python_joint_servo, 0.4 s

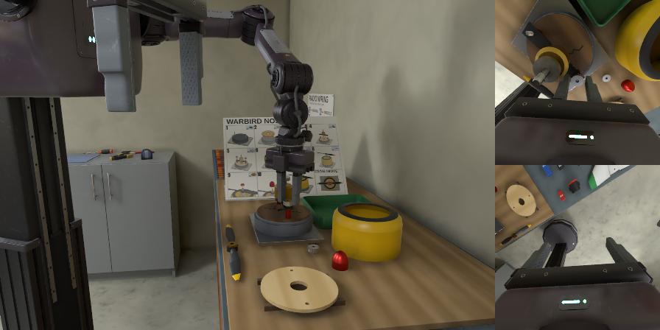R joints -22 134 25 119 -64 32 145, 420 -292 370, 0 0 -100, 0 -100 0, 110. L joints 95 43 -125 101 -58 -3 -147, 446 219 114, 0 0 -100, 91 -41 0, 30. Torso joints 904. Base. Camera 592 -578 374, -29 93 -21, 95 30 -1
right.servo_j([-0.389, 2.343, 0.442, 2.082, -1.119, 0.562, 2.539])
right.gripper.move(0.110)
left.servo_j([1.651, 0.743, -2.185, 1.770, -1.011, -0.051, -2.567])
left.gripper.move(0.030)
torso.move(0.904)
base.move(0.000, 0.000, 0.000)

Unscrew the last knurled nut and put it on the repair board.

right.servo_j([-0.388, 2.343, 0.442, 2.081, -1.120, 0.563, 2.539])
left.servo_j([1.674, 0.731, -2.219, 1.770, -0.988, -0.031, -2.812])
left.gripper.move(0.010)
